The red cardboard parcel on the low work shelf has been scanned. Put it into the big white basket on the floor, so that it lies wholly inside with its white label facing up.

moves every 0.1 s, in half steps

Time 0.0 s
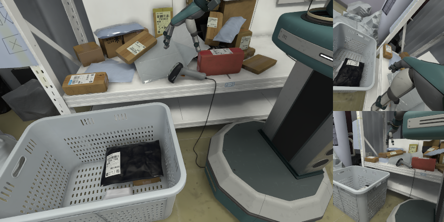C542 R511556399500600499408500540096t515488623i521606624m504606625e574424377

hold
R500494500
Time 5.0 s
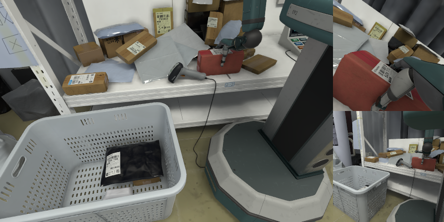C542 R569601472480592533492465593096t515487623i521606624m504606625e581477447

hold
Rt500501500
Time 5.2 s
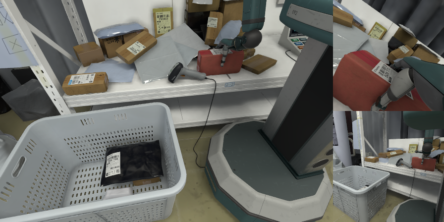C542 R569601472480592532492465593096t515487623i521606624m504606625e581477447

hold
Rt500501500
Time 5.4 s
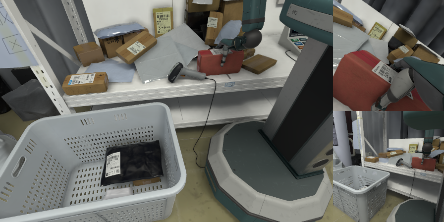C542 R569601472480592533492465593096t515488623i521606624m504606625e581477447

Rt500510501i500495501m500495500
hold
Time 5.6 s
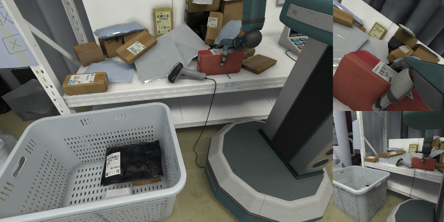C542 R569601472480592532492465594096t515491623i521603625m504604625e581477447

Rt500504501i500493501m500495500
Ri500499501m500495500
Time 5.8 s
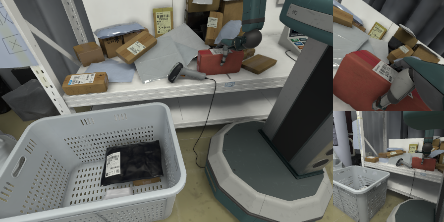C542 R569601472480592532492465594094t515493624i521601625m504601625e581477447

Rm500495500
Rm500495500
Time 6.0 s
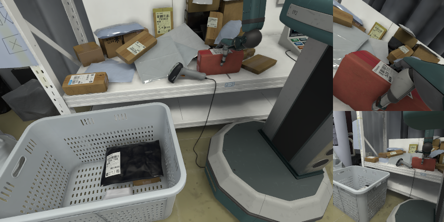C542 R569601472480592533492465593094t515492624i521605625m504598625e581476447

Ri499500500m500495500
Rm500495500
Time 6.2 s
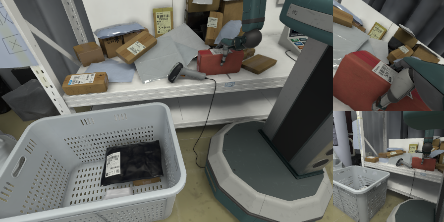C542 R569601472480592532492465593093t515492624i521605624m504595625e581476447

Rm500495500
Rm500495500
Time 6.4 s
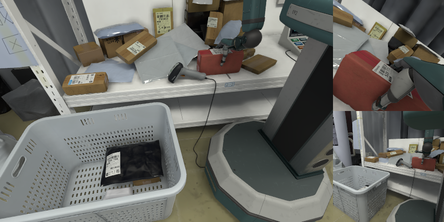C542 R569601472480592532492465593092t515492624i521606624m504591625e581476447

Ri500499500m500495500
Rm500495500
Rt500507501i500496501m500499500
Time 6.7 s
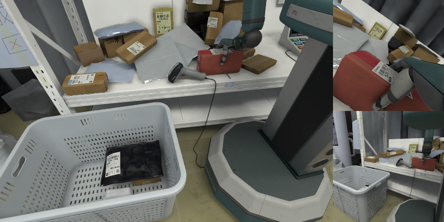C542 R569601472480592533492465593090t515491624i521605624m504588625e581476447

Rt500517503i500493503m500498500
Rt500525503i500489503m500496500
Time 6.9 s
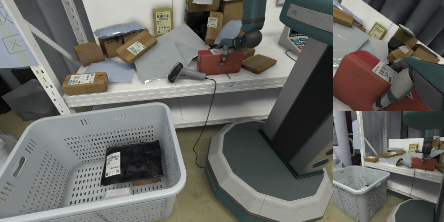C542 R569601472480592532492466594088t515493624i521604625m504589625e581476447

Rt501525503i500489503m500495500
R500498500t501524501i500488503m500492499
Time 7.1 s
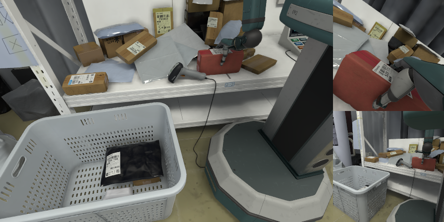C542 R569601472480593532492466594087t515495625i521605625m504590626e581476447

R502490494
R504478491i499486503
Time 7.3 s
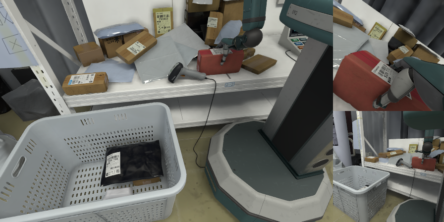C542 R569600471480593532492466594084t515496625i521602626m504589625e581476447

R504460491i499488503
R503442493
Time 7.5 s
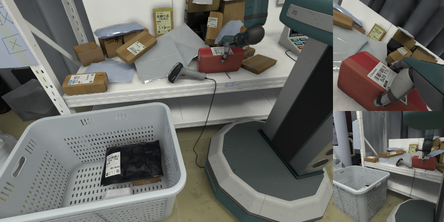C542 R569595470480593532492466594079t516499625i521598627m504589625e581472446

R502424494t500520500m500489498
R502412494
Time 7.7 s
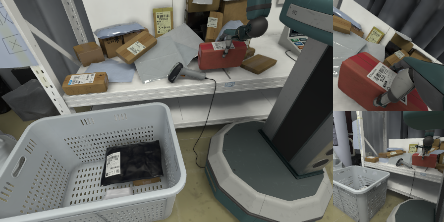C542 R570587470480592532492466594080t516499625i521598627m504588625e582465444

R502404494
R502402494
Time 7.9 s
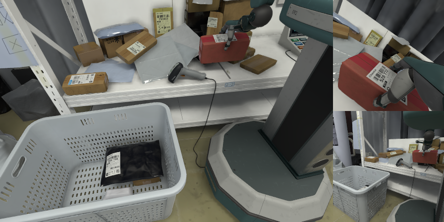C542 R570577469480592532492466594079t516498624i521598627m503588625e583454440

R502406494
R501412494
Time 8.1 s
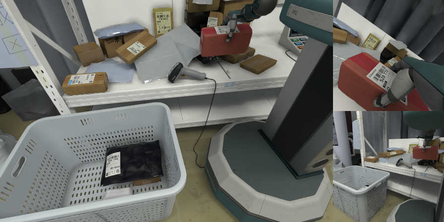C542 R570567468480592532492466594079t516498624i521598627m503588625e584444435

R500424496t499521501i500494501m501491499
R499440497
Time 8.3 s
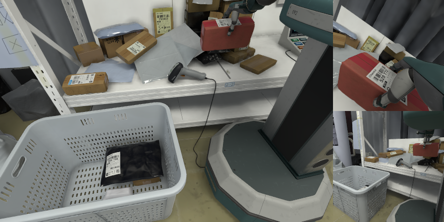C542 R570560468480592532492466594080t515498624i521598627m504587625e586435429

R501466498
R500486500
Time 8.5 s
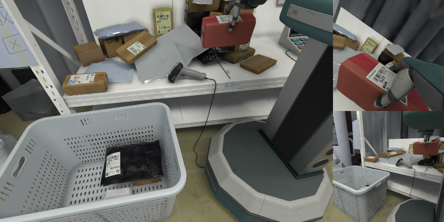C542 R570557468480592532492466594080t515497624i521597627m504587625e586431425

hold
hold
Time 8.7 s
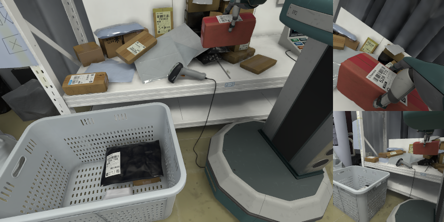C542 R570557468480592532492466594080t515497624i521597627m504587625e587431425

Rt500523501i500496501m501493500
hold
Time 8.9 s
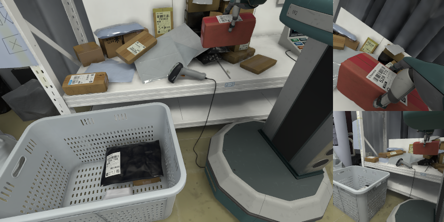C542 R570557468480592532492466594080t515497624i521597627m504587626e587431425

hold
R478498501500494500500
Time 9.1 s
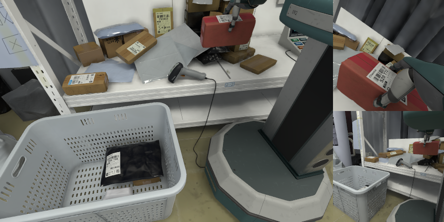C542 R570557468480592532492466594080t515498625i521598627m504588626e586431425

R454498502500488500500
R430498501498482499500
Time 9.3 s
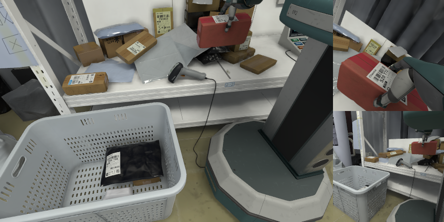C542 R564557468478593531487466593080t515498625i521598627m504588626e584431424

R416498499497480501500
R401496492496478500500
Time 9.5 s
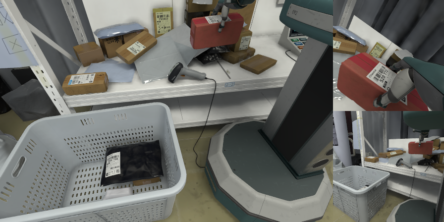C542 R555557468476593528480467592080t515498625i521598627m504588626e580430422

R393496487496476500500
R389496481497474501500
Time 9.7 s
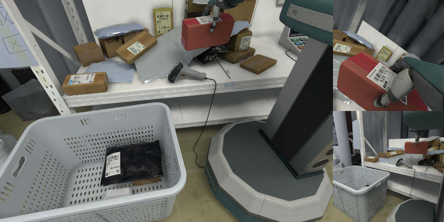C542 R544557466474594524472469591080t515498625i521598627m504588626e575430420

R387498474497474501500
R390498468496474500500
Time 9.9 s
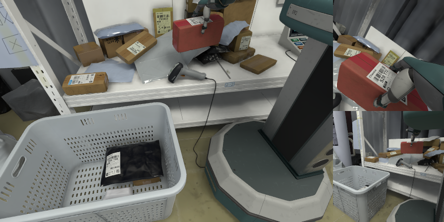C542 R532557463472594521464470588080t515498625i521598627m505588626e570430417

R390498462496476500500
R393498456496476500500
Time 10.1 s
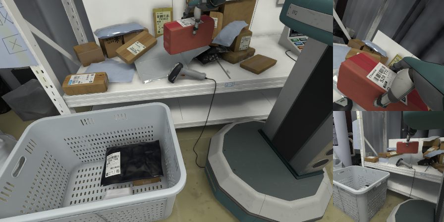C542 R521557459470594516456471585080t515498625i521598627m505588626e565430414

R395498451496476500500
R398496448496476500500
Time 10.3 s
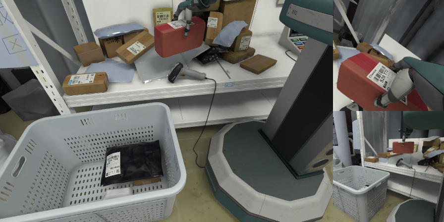C542 R511557454470594513449473581080t515498625i521598627m505588626e561431411

R399496442496476500500
R403496437496476498500
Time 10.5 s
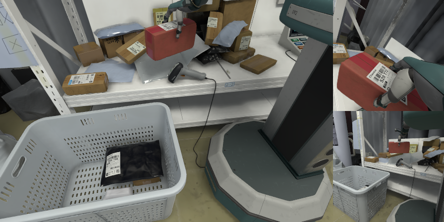C542 R501557448469595509442474577080t515498625i521598627m505588626e557431408

R406498434496478498500
R409498428496478500500
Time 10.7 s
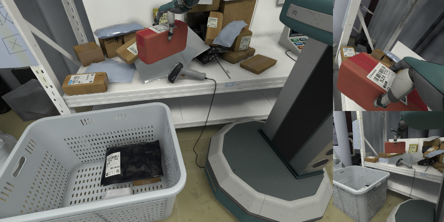C542 R491557442470595505436476573080t515498625i521598627m505588626e553431404

R412498426496478500500t502522501i499496501m500491499
R416498421496478498500
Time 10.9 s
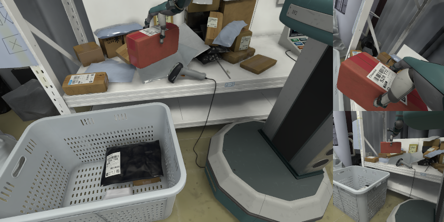C542 R483557434470595501430477568080t515499625i521598627m504588626e549432400

R420496418496478498500
R423496415498478499500
